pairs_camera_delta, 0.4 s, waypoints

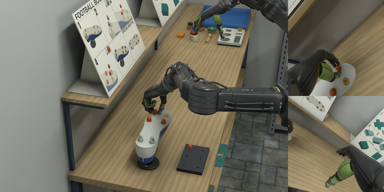R 274 -263 1899, 0 87 49, -92 -19 34, 96, tips 15 -12 123, 21 106 124, 4 106 125, -13 107 122, -28 104 102. L 45 56 1781, 0 87 49, 91 21 -37, 19, tips 15 -30 125, 24 -64 126, 6 -64 125, -10 -40 65, -21 -39 58. Base. Camera 1074, 0 -87 -49

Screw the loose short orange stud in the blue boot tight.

R: position x=+0 y=+0 z=+1 | L: position x=+0 y=-1 z=+1 rotation rx=+0.1 ry=-43.0 rz=-24.2 thumb thumb_x=+0 thumb_y=+0 thumb_z=+0 index index_x=+0 index_y=+0 index_z=+0 middle middle_x=+0 middle_y=+0 middle_z=+0 ring ring_x=+0 ring_y=+0 ring_z=+0 little little_x=+0 little_y=+0 little_z=+1 | base forward=+0 left=+0 turn_left=+0.0
